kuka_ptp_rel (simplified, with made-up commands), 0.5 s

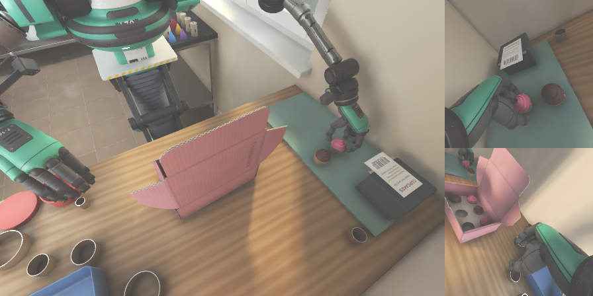R joints 42 60 -26 115 69 -69 6, 508 -222 1050, 11 6 -99, 84 53 13, 40, tips 15 19 124, 21 74 126, 4 74 125, -13 75 122, -28 77 109. L joints 90 54 -108 59 84 -35 33, 647 448 890, 3 -9 -100, -95 -30 0, 32, tips 15 -14 124, 15 -79 125, 6 -43 74, -9 -40 66, -22 -39 59. Torso joints 294. Base. Camera 807 -61 1397, -52 28 -81, 48 88 0

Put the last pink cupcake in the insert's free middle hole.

L: PTP_REL {A1 -0.48, A2 -0.10, A3 0.09, A4 -0.31, A5 0.07, A6 0.39, A7 -0.14}
L: GRIP(11.4)
L: SET_thumb({thumb_x 0.0, thumb_y -2.7, thumb_z -0.7})
L: SET_index({index_x 1.1, index_y 3.7, index_z -0.7})
L: SET_middle({middle_x 0.0, middle_y 0.0, middle_z -3.1})
L: SET_ring({ring_x 0.0, ring_y 0.4, ring_z -2.7})
L: SET_little({little_x 1.1, little_y 0.0, little_z -3.5})
